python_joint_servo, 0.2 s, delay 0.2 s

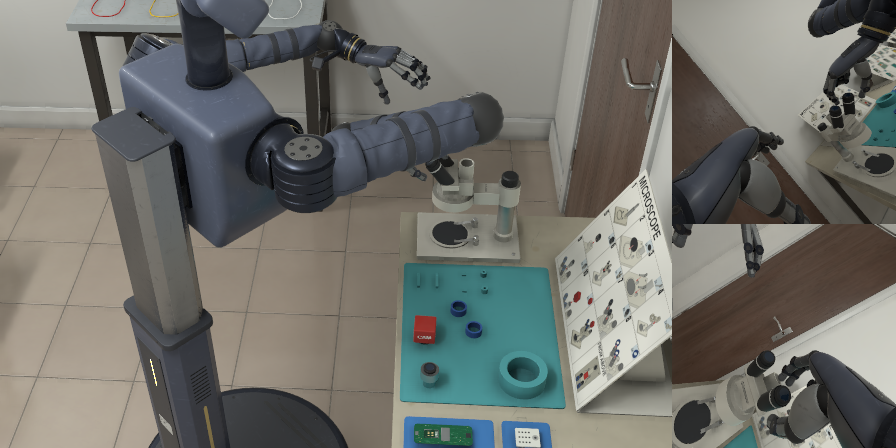R joints 92 18 -124 124 22 -112 110, 492 -118 1021, 42 -42 -81, 89 0 46, 48, tips 15 15 124, 24 78 125, 7 78 125, -10 41 65, -21 39 59. L joints 49 36 -49 70 129 -52 -81, 629 108 1031, 22 -61 -76, -19 74 -65, 96, tips 15 12 123, 21 -106 124, 4 -106 125, -13 -107 122, -28 -104 102. Torso joints 789. Base. Camera -678 -1184 2255, 48 57 -66, 75 -66 -3
right.servo_j([1.598, 0.317, -2.157, 2.162, 0.387, -1.947, 1.928])
right.gripper.move(0.048)
right.move_thumb(0.015, 0.015, 0.124)
right.move_index(0.024, 0.078, 0.125)
right.move_middle(0.007, 0.078, 0.125)
right.move_ring(-0.010, 0.041, 0.065)
right.move_little(-0.021, 0.039, 0.059)
left.servo_j([0.855, 0.635, -0.852, 1.230, 2.244, -0.908, -1.419])
left.gripper.move(0.096)
left.move_thumb(0.015, 0.012, 0.123)
left.move_index(0.021, -0.106, 0.124)
left.move_middle(0.004, -0.106, 0.125)
left.move_ring(-0.013, -0.107, 0.122)
left.move_little(-0.028, -0.104, 0.102)
torso.move(0.789)
base.move(0.000, 0.000, 0.000)

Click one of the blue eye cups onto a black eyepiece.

right.servo_j([1.631, 0.408, -2.167, 2.259, 0.368, -1.941, 1.916])
right.move_ring(-0.010, 0.040, 0.066)
right.move_little(-0.021, 0.039, 0.060)
left.servo_j([0.853, 0.630, -0.853, 1.225, 2.242, -0.906, -1.424])
torso.move(0.792)
